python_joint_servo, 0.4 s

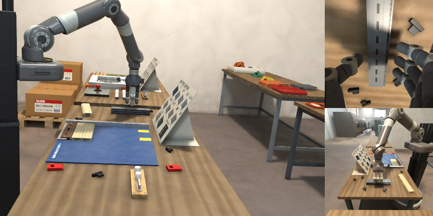R joints -3 56 22 88 -41 48 -43, 636 197 70, 0 0 -100, 36 93 0, 63, tips 0 -44 176, 30 43 178, 0 42 178, -30 43 178. Torso joints 906. Base. Camera -182 -1709 541, 46 85 -23, 89 -46 9
arm.servo_j([-0.058, 0.985, 0.391, 1.537, -0.723, 0.839, -0.744])
arm.gripper.move(0.063)
arm.move_thumb(0.000, -0.044, 0.176)
arm.move_index(0.030, 0.043, 0.178)
arm.move_middle(0.000, 0.042, 0.178)
arm.move_ring(-0.030, 0.043, 0.178)
torso.move(0.906)
base.move(0.000, 0.000, 0.000)

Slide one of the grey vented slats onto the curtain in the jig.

arm.servo_j([-0.074, 1.039, 0.371, 1.529, -0.730, 0.784, -0.716])
arm.gripper.move(0.064)
arm.move_thumb(0.000, -0.045, 0.176)
arm.move_ring(-0.030, 0.042, 0.178)
